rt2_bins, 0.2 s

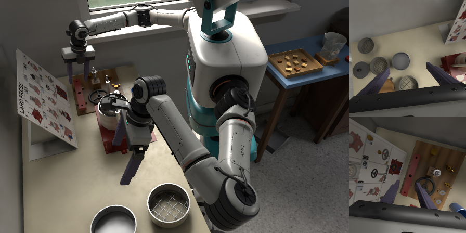R 607 -288 126, 20 -1 -98, -89 -42 -18, 57. L 369 308 312, 34 7 -94, 21 -98 0, 128. Base. Camera 284 798 997, -8 -69 -72, -100 8 4

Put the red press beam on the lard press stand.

0 135 119 108 131 153 108 142 128 128 128 128 128 128 0 128 128 128
